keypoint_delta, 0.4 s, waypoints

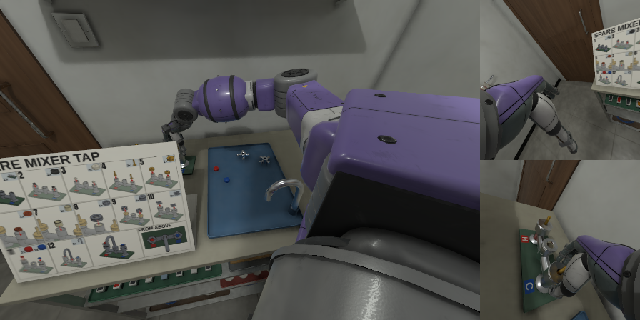R -243 389 488, 0 100 0, -81 0 59, 53, tips 15 13 125, 24 81 126, 6 81 126, -10 40 65. L -424 165 -171, 0 100 0, 86 0 -51, 96, tips 15 12 123, 21 -106 124, 4 -106 125, -13 -107 122. Base. Head -60 43. Camera 485, 0 68 74, 100 0 0

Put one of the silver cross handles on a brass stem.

R500486500503499497496499502t500500500i500500500m500500500r500500500 L500500500 E501500
